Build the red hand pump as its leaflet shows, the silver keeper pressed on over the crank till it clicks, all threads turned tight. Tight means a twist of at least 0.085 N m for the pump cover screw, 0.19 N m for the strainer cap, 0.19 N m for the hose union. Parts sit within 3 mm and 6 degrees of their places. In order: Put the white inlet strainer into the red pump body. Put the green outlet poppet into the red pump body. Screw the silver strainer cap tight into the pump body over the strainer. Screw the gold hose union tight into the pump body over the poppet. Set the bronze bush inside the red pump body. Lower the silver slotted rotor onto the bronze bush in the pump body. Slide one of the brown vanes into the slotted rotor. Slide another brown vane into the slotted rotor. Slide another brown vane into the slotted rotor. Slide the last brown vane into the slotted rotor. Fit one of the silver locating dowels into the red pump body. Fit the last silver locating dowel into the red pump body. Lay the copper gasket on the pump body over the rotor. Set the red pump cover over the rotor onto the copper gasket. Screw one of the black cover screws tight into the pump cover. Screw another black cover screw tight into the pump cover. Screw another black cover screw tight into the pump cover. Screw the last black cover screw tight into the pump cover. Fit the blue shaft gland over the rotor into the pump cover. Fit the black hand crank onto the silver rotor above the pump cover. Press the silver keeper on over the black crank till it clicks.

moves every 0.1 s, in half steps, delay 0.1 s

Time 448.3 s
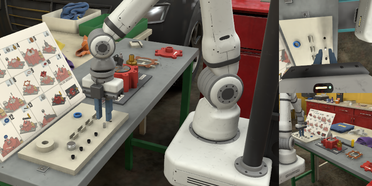C526 R475633473499600500592500461021e545514487

hold
hold
R500514500
R500526500
R500532500
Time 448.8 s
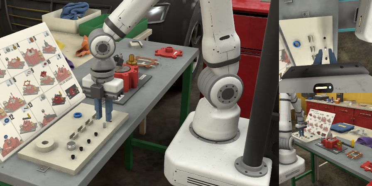C526 R475633473499600499592501461021e545514487

R500526500
R502516501
hold
hold
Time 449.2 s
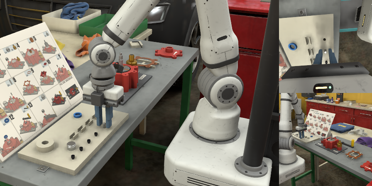C526 R475639473499600499592500461021e541515486

hold
R500500500500500500480
hold
hold
hold
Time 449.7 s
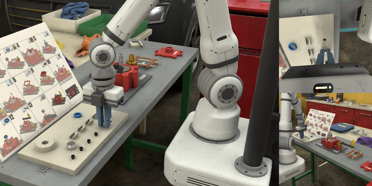C526 R475639473499600499592500461008e540515486

hold
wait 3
R500476500
R499452502
R504432517
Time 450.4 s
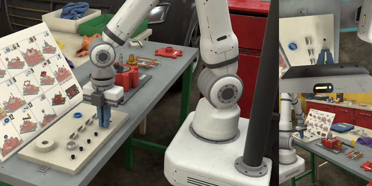C526 R475638473499600499592500461007e541515487

R511426540
R518432573500498500500
R527446601
R532462619
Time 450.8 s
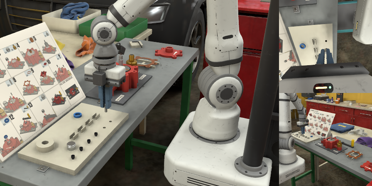C526 R477623481499600499592501462007e554513490

R535470625
R537476626503498499500
R534480627
R534484627
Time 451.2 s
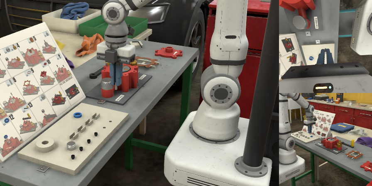C526 R484617505498600498593501462007e564512491

R535488630503498499500
R536492628
R535498625
R529508612
